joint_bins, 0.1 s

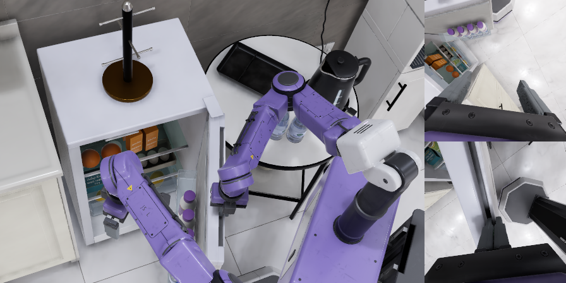R joints 66 41 100 133 31 121 116, 323 -82 838, 0 0 -100, -93 -38 0, 6. L joints 148 15 36 88 -5 -88 61, 520 130 1054, 0 0 -100, 0 100 0, 94. Torso joints 689. Camera 264 594 2305, 10 -50 -86, -91 -39 12

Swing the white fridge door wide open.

128 127 127 129 127 128 128 57 127 130 130 130 122 133 121 255 128
